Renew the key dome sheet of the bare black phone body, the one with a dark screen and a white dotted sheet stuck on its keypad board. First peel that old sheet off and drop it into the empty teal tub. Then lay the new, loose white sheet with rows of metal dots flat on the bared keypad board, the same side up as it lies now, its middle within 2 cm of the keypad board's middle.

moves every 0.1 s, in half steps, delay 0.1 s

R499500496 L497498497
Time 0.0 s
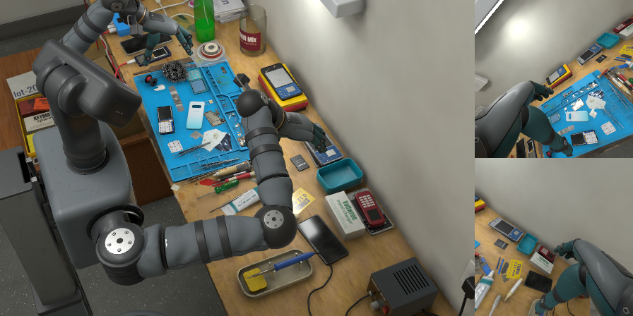C549 R529769486500600500592500538096t515488623i521606624m504606625r487607622l472604602e515736411 L454767566500600500408500462096t515512623i521394624m504394625r487393622l472396602e384763545

Lm500502500
Li498500500m500519499r500511501l500502501
R499498499 Li496500500m500544485r500542494l502524507
Li495500500m502555462r502563467l506554496
Lm502540457r503550448l507561468
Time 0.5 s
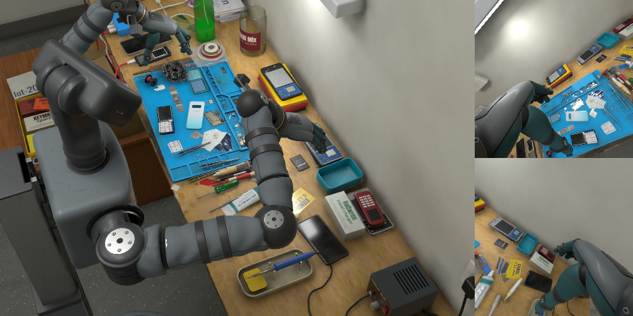C549 R529769486500600500592500538096t515488623i521606624m504606625r487607622l472604602e515736411 L453767566500600500408500462091t515512623i519394624m504417622r487411622l472403606e384763545

Li498500500m502517470l505538455
Lm501504487l501511465
Lm500501494l500500486
Li500501500m500500495r500499495l500498494
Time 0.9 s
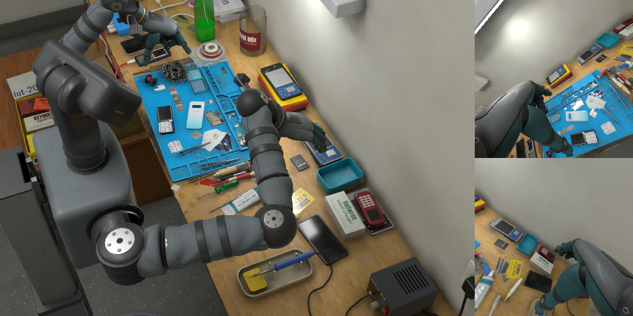C549 R529769486500600500592500538096t515488623i521606624m504606625r487607622l472604602e515736411 L453767566500600500408500462072t515512623i516395624m506456579r490460571l479462566e384763545

R500498492 L499504499500496500500t500494501i500506501
R502496485 L497514497500492497500t500489501i500511501
R504492472 L494528497499484496500t500488501i500514501r500500499
R506488459 L492540500497474494500t500487500i500514500
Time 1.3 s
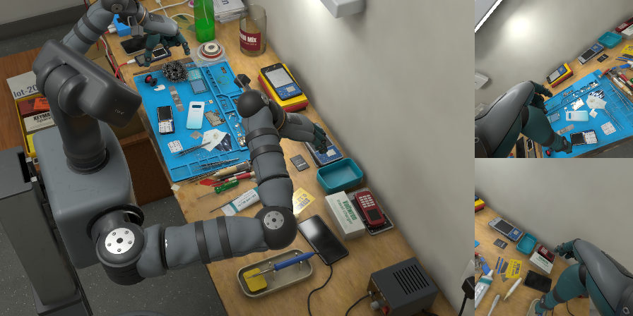C549 R530768485500600500592500538096t515488623i521606624m504606625r487607622l472604602e515736410 L453769566501600500409500459062t515506624i516402625m506456574r490459566l478461560e384765544

R511484447 L492546500496468493500t500487500i500513500
R514482438 L492550500496468493500t500487500i500513500
R514482438 L492552500496468493500t500487500i500512500
R513482443 L490552501496468493500t500489500i500512500
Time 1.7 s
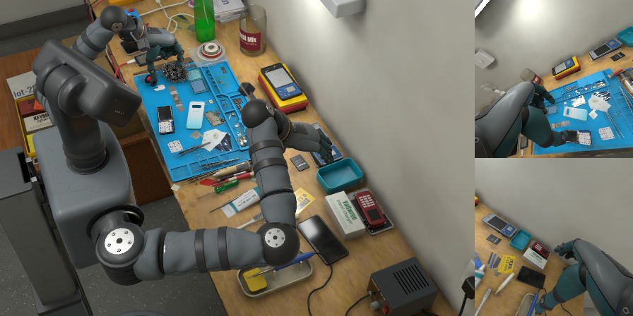C549 R532765475500600500592500538096t515488623i521606624m504606625r487607622l472604602e516735400 L452779566506600497420503440037t515490624i516419625m506456574r490460566l478460560e381774538

R511484452 L490552501496468493500t500491500i500506500
R507488461 L490552501496468493500t500491500i500504500
R506492471 L490554501496468493500t500499499i500504499
R504494480 L489554499495466494500t501487497i502518496m500500498r500500498l500500498
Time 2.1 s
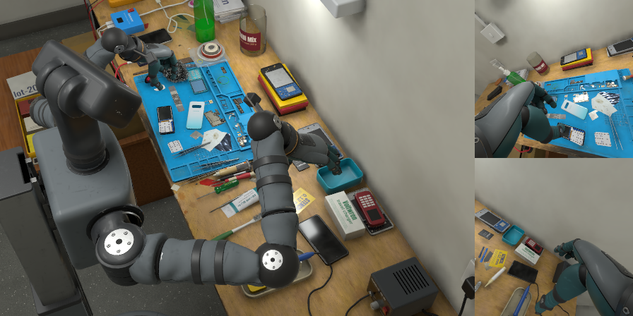C549 R535762464500600500592500538096t515488623i521606624m504606625r487607622l472604602e515735390 L450791567512599496438505422020t515478624i516429625m506457574r490460566l478460560e378782529

R501496489 L490554498495466494500t500498500i500502500m500500501r500501500l500501500e492524464
R500498494 L492554500496468493500t501489498i501507498m500500499r500500499l501500499e493524463
L489554499496468493500t499504501i498492502m500500501r500500501l501500501
L490554498496468493500
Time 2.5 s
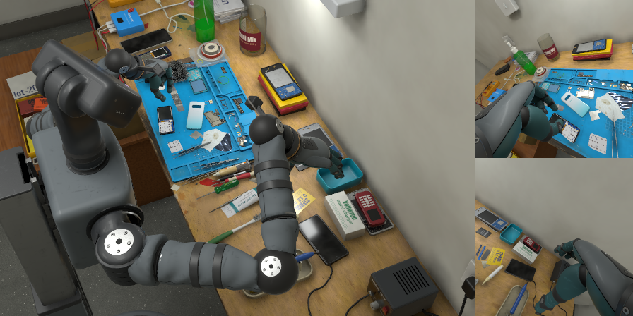C549 R535761462500600500592500538096t515488623i521606624m504606625r487607622l472604602e514734388 L449803568519598496460504409008t516470623i516438624m506457574r490460565l479461559e376789521

L490554498496468493500
L489552497496468493500t500502501
L490550495496468493500
L490548495497466494500
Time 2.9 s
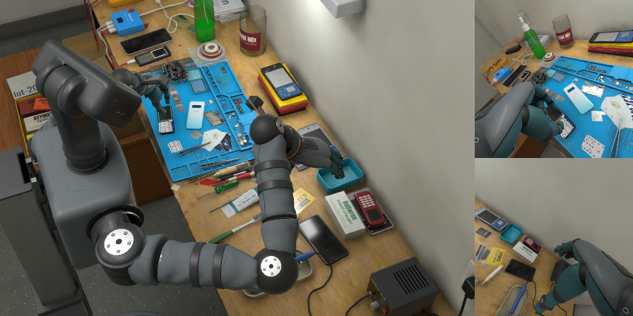C549 R535761462500600500592500538096t515488623i521606624m504606625r487607622l472604602e514734388 L447815568525597498484502401014t515474624i515433625m506457574r490460566l479461560e377795511

L492544497497470494500
L493538495497474494500
L493530495496480496500
L496520496497486497500
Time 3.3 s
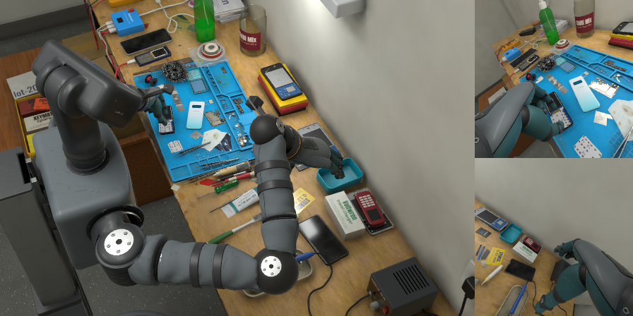C549 R535761462500600500592500538096t515488623i521606624m504606625r487607622l472604602e514734388 L445825567530596502507500400014t515474624i515433625m506457574r490460566l479461560e381801502

L497510497499492499500
hold
hold
hold
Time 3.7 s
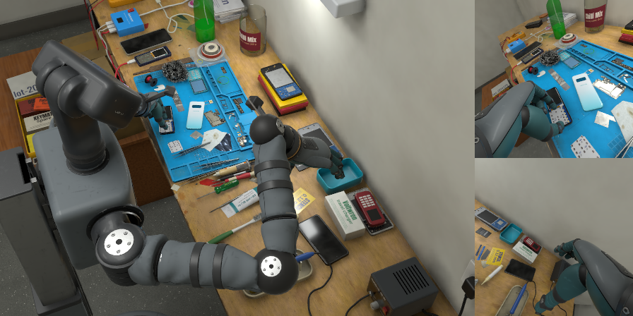C549 R535761462500600500592500538096t515488623i521606624m504606625r487607622l472604602e514734388 L445828567531595502513498401014t515474624i515433625m506457574r490460566l479461560e383802500

hold
hold
R496498496 L497498497
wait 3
L499510501e497498503
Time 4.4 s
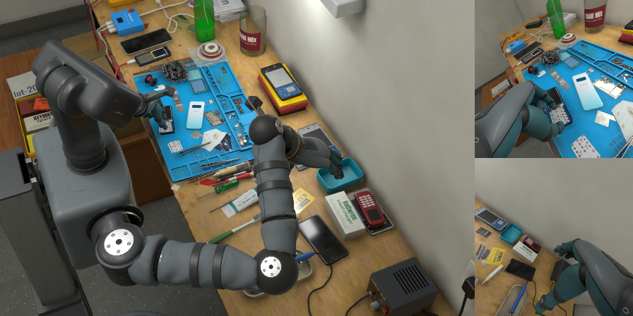C549 R535761461500600500592500538096t515488623i521606624m504606625r487607622l472604602e514734388 L445828567531595502513498401014t515474624i515433625m506457574r490460566l479461560e383802500

L497520506503498500500e497500500
L497518506e501502499
L497512503
L499508501
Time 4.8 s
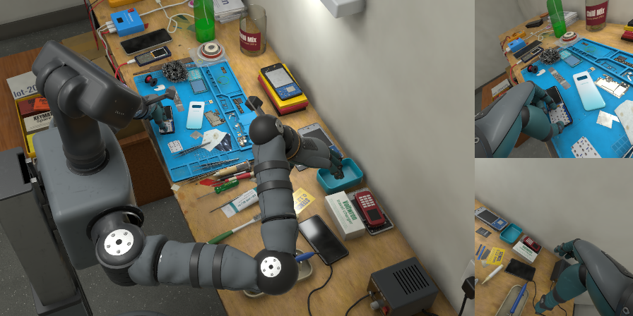C549 R535761461500600500592500538096t515488623i521606624m504606625r487607622l472604602e514734388 L445831568531595504514499401014t515474624i515433625m506457574r490460566l479461560e382802500

L499506501
L500504500
L499504499
hold
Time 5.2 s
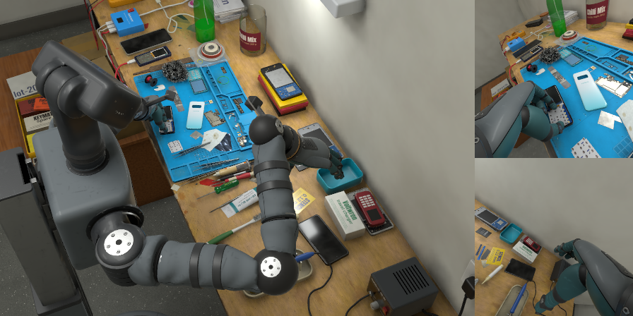C549 R535761461500600500592500538096t515488623i521606624m504606625r487607622l472604602e514734388 L445833569531595504514499401015t515474624i515433625m506457574r490460566l479461560e382802499

hold
L500504500497500500500
hold
L499504499
hold
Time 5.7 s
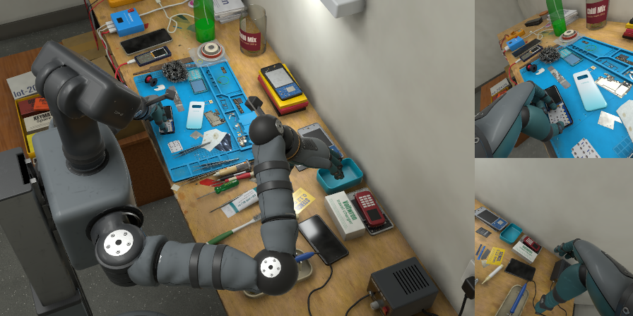C549 R535761461500600500592500538096t515488623i521606624m504606625r487607622l472604602e514734388 L445833569531595503514499401014t515474625i515433625m506457574r490460566l479461560e382802500

hold
Lt500495500i500504500
Lt500494499m500500499r500500499l500500499
Lt500493499i501505499m500500497r500500497l500500497
Lt500493498m500500497
Lm500500497r500500497l500500497
Lm500500497r500500497l500500498
hold
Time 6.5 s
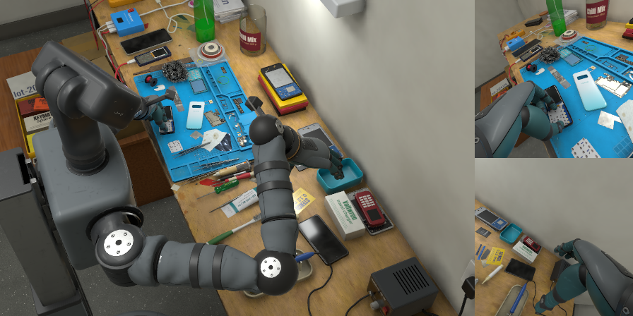C549 R535761461500600500592500538096t515488623i521606624m504606625r487607622l472604602e514734388 L445833569531595503514498401013t515473625i515434625m506456571r490460563l479461557e382802500

Lm500500497r500499498l500499498
hold
L499502499
L499498499
R499500499 L499494499
L499488499t500494499r499499499
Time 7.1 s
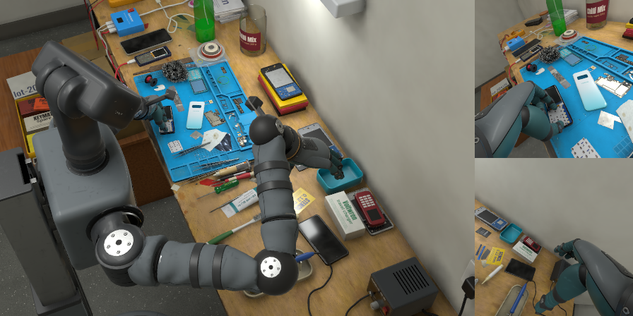C549 R535761461500600500592500538096t515488623i521606624m504606625r487607622l472604602e514734388 L445833569531595503514498401013t515473624i515434625m506456567r490459560l479460554e383802500

L499482499i500504499
L499474499m500500501r499500500
L499476499t501495499r500500501l500500501
hold
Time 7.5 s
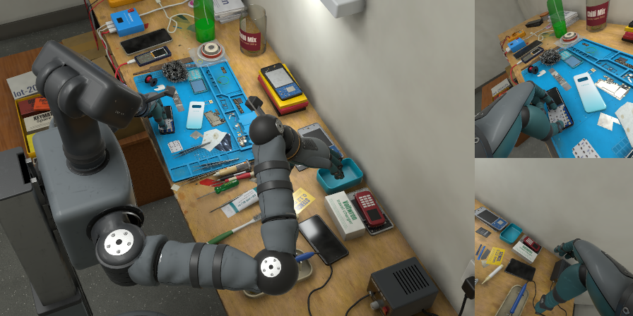C549 R535761461500600500592500538096t515488623i521606624m504606625r487607622l472604602e514735388 L445829569531595503514498401013t515472624i515433625m506456567r490458559l478460554e383802501

hold
hold
L507484493503506500500
L519468488504512502500
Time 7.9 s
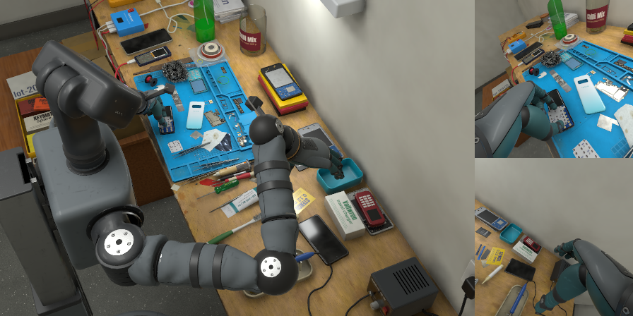C549 R535761461500600500592500538096t515488623i521606624m504606625r487607622l472604602e514735388 L445828569531595503514498401013t515472624i515433625m506457568r490458560l478460555e383802502

L538456479507520502500
L558450472510528502500
L572456464510530502500
L581468458508530503500e536500543
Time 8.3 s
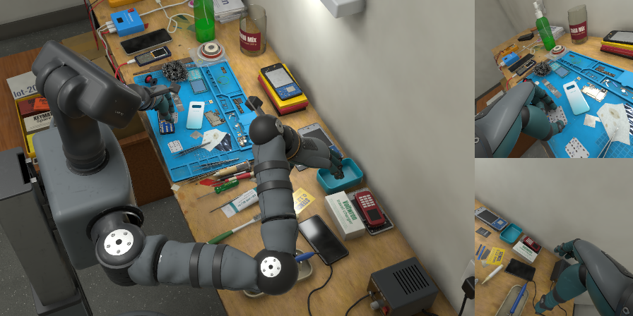C549 R535761461500600500592500538096t515488623i521606624m504606625r487607622l472604602e514735388 L453819565530595503499504400013t515472624i515433625m506457568r490458560l478460555e384801507

L587480456508530503500e545500540
L590490453510530502500e551504532
L590494453508530500500
L588494455508528500500
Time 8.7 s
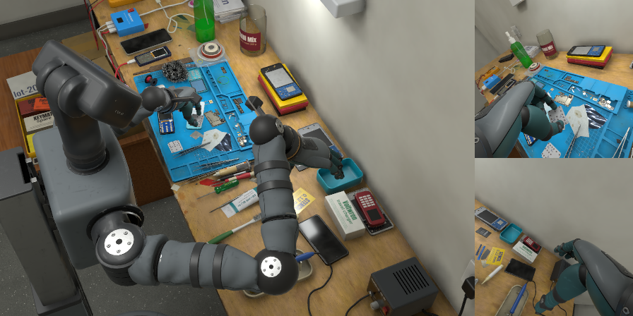C549 R535761461500600500592500538096t515488623i521606624m504606625r487607622l472604602e514734388 L472814555528596503477510403013t515472624i515433625m506457568r490458560l478460555e394802515

L590494453510530502500
L590496453510530502500
L588494455508530500500
L589494452508530500500t501494499i501506499
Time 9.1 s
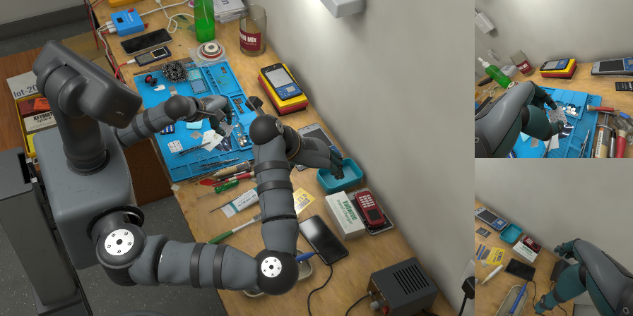C549 R535761461500600500592500538096t515488623i521606624m504606625r487607622l472604602e514734388 L492814545527596504455516412013t515472624i515433625m506457568r490458560l478460555e408803518

L589494452510530502500m500499499r500500499l501500499
L588494455510528502500t500494499
L588494455508528500500
L590496453508530500500
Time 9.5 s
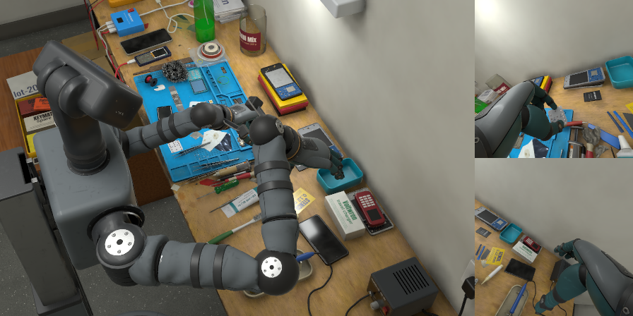C549 R535761461500600500592500538096t515488623i521606624m504606625r487607622l472604602e514734388 L512813535526596505437521426013t515472625i515433626m506456567r490458560l479460554e424802519

L590496453508530500500
L588496455508530500500
L587502456508530500500
L588512460507530502500
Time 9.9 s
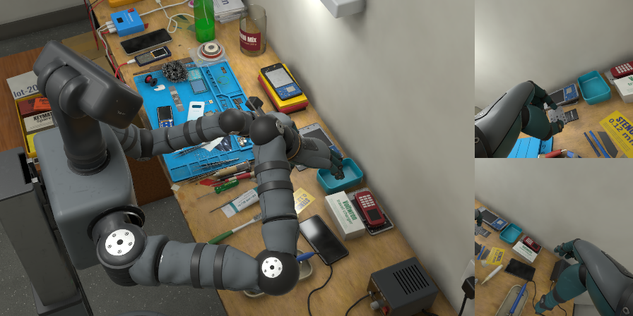C549 R535761461500600500592500538096t515488623i521606624m504606625r487607622l472604602e514734388 L533812525526596506421524443013t515472625i515433626m506456567r490459560l479460554e439798517

L588528466506522500500e566462492
L583538473504512499500e563458489
L570546482e556466476
L557546488
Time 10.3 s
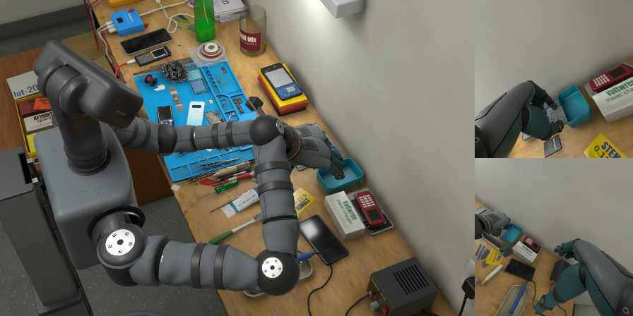C549 R535761461500600500592500538096t515488623i521606624m504606625r487607622l472604602e514734387 L553817518525597507413526459013t515472625i515433626m506456567r490459560l479460554e453790514

L538536495
L521524497
L507512499499500499500
Lt500495499i500505499
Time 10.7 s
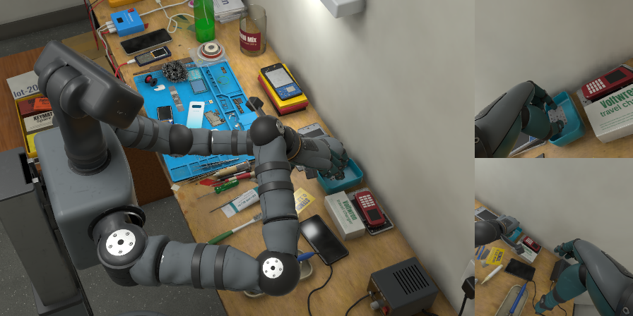C549 R535761461500600500592500538096t515488623i521606624m504606625r487607622l472604602e514734387 L563825516525596507413526459013t515472625i515433626m506456567r490459560l479460554e461786509

L496500498
Lm500500501
Lr500500501l500500501
hold
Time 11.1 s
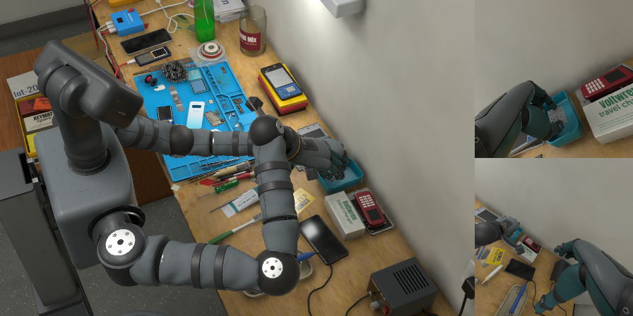C549 R535761461500600500592500538096t515488623i521606624m504606625r487607622l472604602e514734387 L563826516525596507413526459013t515472625i515433626m507456567r490459560l479460554e461786508

Lt501496499i501504499m500500501
Lt500500499i500501499m500500502r500500502l500500502
Lt500503500i500498500
Lt500504500i500497500m500500502r500500502
Lt500504500m500500502r500500502l500500502
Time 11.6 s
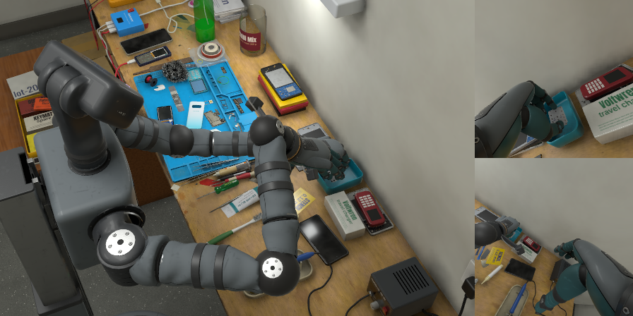C549 R535761461500600500592500538096t515488623i521606624m504606625r487607622l472604602e514734387 L563826516525596507413526459015t515473624i515432625m507456569r490459562l478460556e461786508

Lm500500502r500500502
Lt500501500m500500502r500500502
Lm500500502
Lm500500502r500501501l501501501
Lr500501501
Lm500500502
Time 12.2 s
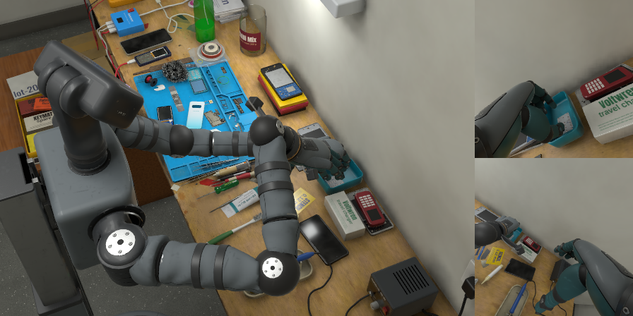C549 R535761461500600500592500538096t515488623i521606624m504606625r487607622l472604602e514734387 L563826516525596507413526459019t515477624i515430625m507456573r490460566l479461559e461786508

Ll500500501
hold
L496498501
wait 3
L487486501499494499500t500498500i500502500
L476470500496486498500t501494499i501506499m500500498r500500498l501500498
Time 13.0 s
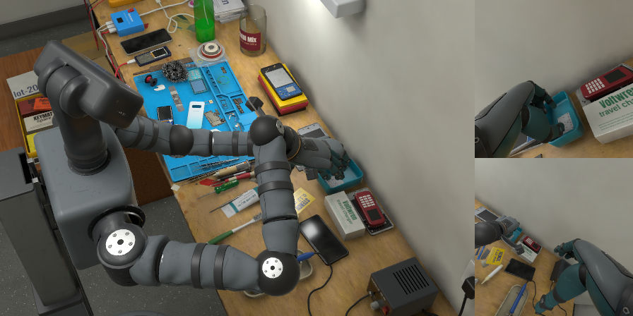C549 R535761461500600500592500538096t515488623i521606624m504606625r487607622l472604602e514734387 L562826516526596507413526458019t515477624i515430625m507456574r490460566l478461560e461786508

L463456501493478498500t500499500i500501500m499500500r500500501l501500500
L449450506492470497500t500495499i500505499m500500499r500500499l500500499
L437456511492466497500t500501500i499499500m500500501r500500501l500500501e475520512
L430466515492464497500t500498500i500503500m500501500l500501500e473518511
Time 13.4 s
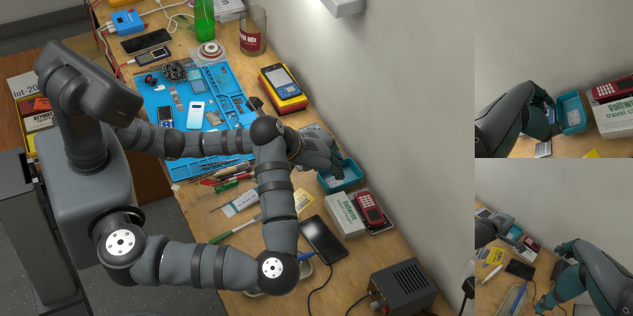C549 R535761461500600500592500538096t515488623i521606624m504606625r487607622l472604602e514734387 L554816517527596506423525441012t515472624i516434625m506456573r490460565l479461559e456790509

L423478519492466497500t500502501i500498501m500500501l500500501e466522507
L418488523492466497500e462526505
L415498529490464498500
L412504531490464498500
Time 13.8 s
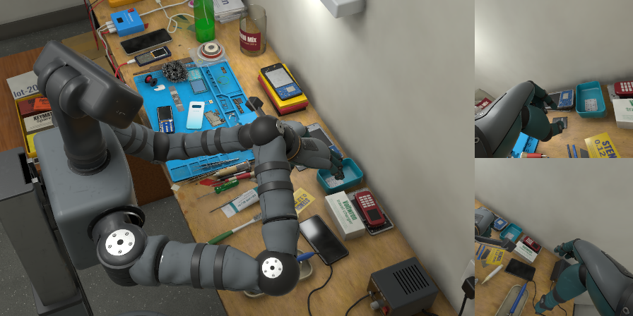C549 R535761461500600500592500538096t515488623i521606624m504606625r487607622l472604602e514734387 L537812521528596507442523422014t515474625i516433626m507456574r490460566l479461560e448796512

L412506531492466497500
L411506533492466497500
L412508531490464498500
L412508531490464498500
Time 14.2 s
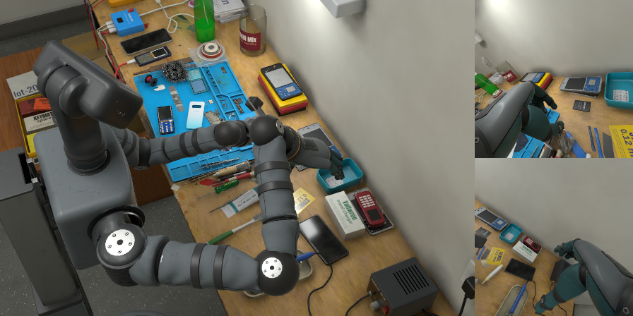C549 R535761461500600500592500538096t515488623i521606624m504606625r487607622l472604602e514734387 L518813529529595508465518408015t515474625i516433626m507456574r490460566l478461560e436802512

L412506531492466497500
L412506531492466497500e453510502
L412506531490464498500e455508501
L412508531490464498500e456508497
